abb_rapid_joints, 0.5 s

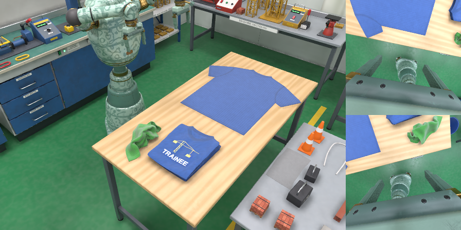R joints 129 41 -106 99 144 -107 89, 475 -202 1255, 15 1 -99, 0 -100 -1, 110. L joints 129 40 -107 99 144 -107 89, 472 200 1254, 14 0 -99, 0 -100 0, 110. Torso joints 412. Base. Camera 1666 -1189 2033, -52 56 -65, 74 67 -1
T_ROB_R: MoveAbsJ [128.8,40.7,-106.3,98.8,143.9,-107.0,89.3], vmax, fine, tool0;
T_ROB_R: g_MoveTo 110.0;
T_ROB_L: MoveAbsJ [129.2,40.3,-106.9,99.2,144.5,-106.9,89.4], vmax, fine, tool0;
T_ROB_L: g_MoveTo 110.0;
Set_torso [412.1];
Set_base [0.0,0.0,0.0];

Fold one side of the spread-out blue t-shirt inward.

T_ROB_R: MoveAbsJ [128.8,40.7,-106.3,98.9,143.9,-107.0,89.3], vmax, fine, tool0;
T_ROB_L: MoveAbsJ [129.2,40.4,-106.9,99.3,144.5,-106.9,89.4], vmax, fine, tool0;
Set_base [-0.8,119.8,0.6];
